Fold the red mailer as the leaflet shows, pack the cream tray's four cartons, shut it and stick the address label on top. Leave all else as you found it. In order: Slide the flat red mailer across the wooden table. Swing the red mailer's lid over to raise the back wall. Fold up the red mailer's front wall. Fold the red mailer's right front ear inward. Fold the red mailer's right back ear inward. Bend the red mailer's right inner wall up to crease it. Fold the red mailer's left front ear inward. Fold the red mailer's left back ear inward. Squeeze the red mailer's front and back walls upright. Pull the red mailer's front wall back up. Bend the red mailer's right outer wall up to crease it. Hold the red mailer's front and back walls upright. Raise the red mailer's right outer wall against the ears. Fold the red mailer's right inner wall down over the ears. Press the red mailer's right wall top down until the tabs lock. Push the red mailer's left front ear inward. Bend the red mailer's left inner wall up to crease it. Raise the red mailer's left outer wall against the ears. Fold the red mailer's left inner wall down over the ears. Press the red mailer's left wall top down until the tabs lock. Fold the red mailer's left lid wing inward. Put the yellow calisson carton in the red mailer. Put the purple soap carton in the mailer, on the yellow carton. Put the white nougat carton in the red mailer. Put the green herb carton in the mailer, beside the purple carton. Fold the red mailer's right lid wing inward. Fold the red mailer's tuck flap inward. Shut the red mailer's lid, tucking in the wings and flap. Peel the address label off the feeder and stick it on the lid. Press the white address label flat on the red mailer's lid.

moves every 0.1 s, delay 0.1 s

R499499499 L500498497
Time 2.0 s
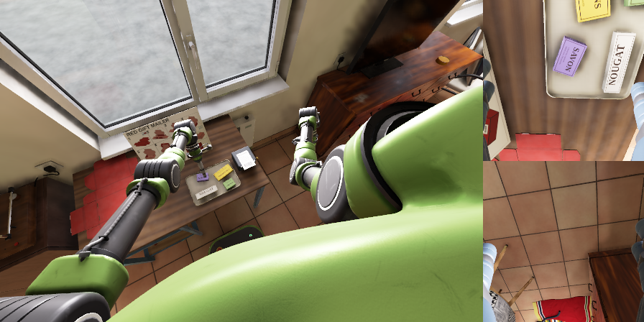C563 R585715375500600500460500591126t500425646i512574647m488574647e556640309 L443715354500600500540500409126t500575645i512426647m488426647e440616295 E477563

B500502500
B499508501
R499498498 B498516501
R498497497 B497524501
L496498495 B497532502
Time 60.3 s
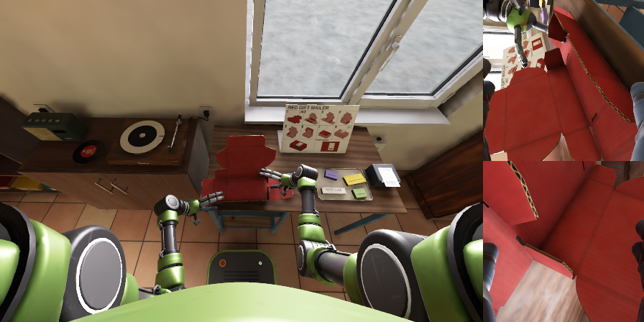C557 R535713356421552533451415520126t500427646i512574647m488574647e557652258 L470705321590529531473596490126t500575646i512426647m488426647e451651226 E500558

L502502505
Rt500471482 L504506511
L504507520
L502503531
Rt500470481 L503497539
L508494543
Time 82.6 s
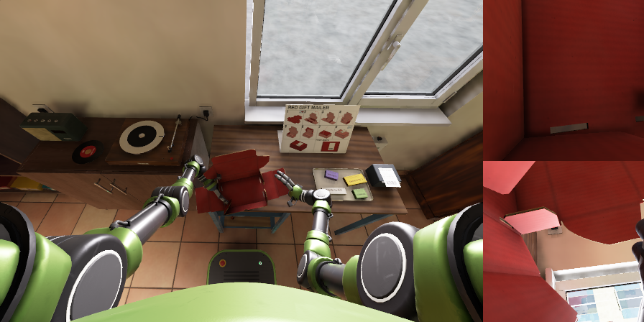C557 R542702348415492552507400496126t500426646i512574647m488574647e557653247 L480727349573568503503501400126t500586639i512416641m488419642e442636296 E500558

Lt500495502i500502501
Rt500501500 Lt500496502i500502501
Lt500496503i500502501
Lt500496503
R499500500501501501500
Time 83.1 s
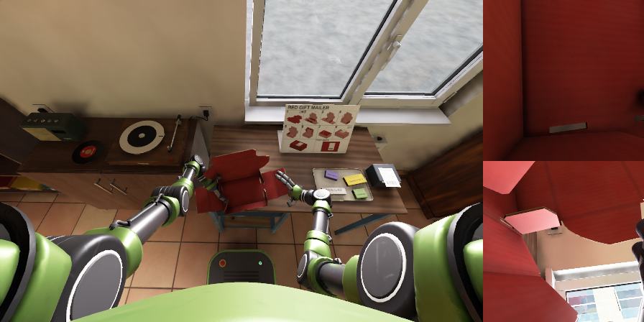C557 R542702348415492552507400495126t500426646i512574647m488574647e557653248 L480727349573568502503501400126t500584641i512419643m488419642e442636297 E500558

Lt500495502
Rt500500501 Lt500495502
R499499499500501501500t500500501
Rt500501500
hold
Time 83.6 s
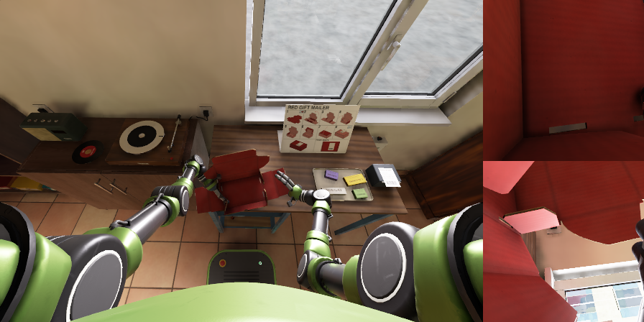C557 R542702348415491552507400495126t500424645i512574647m488574647e556653248 L480727349573568502503500400126t500582641i512419643m488419642e442636297 E500558

Lt500496502
hold
Rt500501501
R499500499500500500500
R501502501498499498500
R504504504496498495500t500502501 Lt500495502
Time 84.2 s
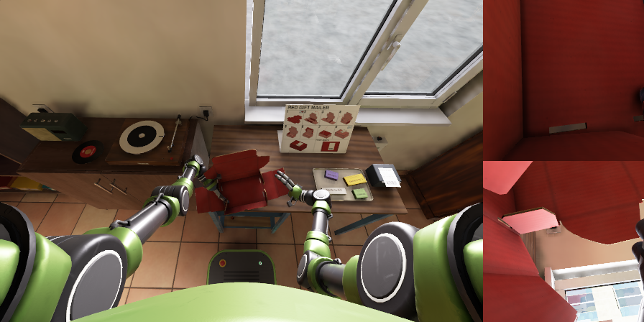C557 R542702348415491552507400495126t500424645i512574647m488574647e556653248 L480727349573568502503500400126t500582641i512419643m488419642e442636297 E500558

R508507506495496491500
R511510508493495489500
R513512508493494488500 Lt500497502
R514513507493494488500
R515511506494494489500t500499500 Lt500499501i500499500
